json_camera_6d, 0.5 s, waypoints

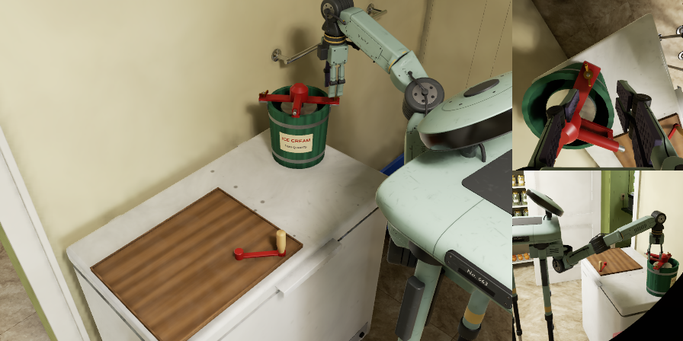R 230 -258 1577, 3 78 63, 27 60 -76, 52. Base. Camera 1067, -4 -78 -62
{"arm": {"position": [0.230, -0.258, 1.577], "rotation": [0.962, -0.191, 0.198, 0.273, 0.596, -0.755], "gripper": 0.052}, "base": [0.000, 0.000, 0.000]}

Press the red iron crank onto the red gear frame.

{"arm": {"position": [0.186, -0.225, 1.524], "rotation": [0.599, -0.435, 0.672, 0.797, 0.410, -0.444], "gripper": 0.052}, "base": [0.000, 0.000, 0.000]}
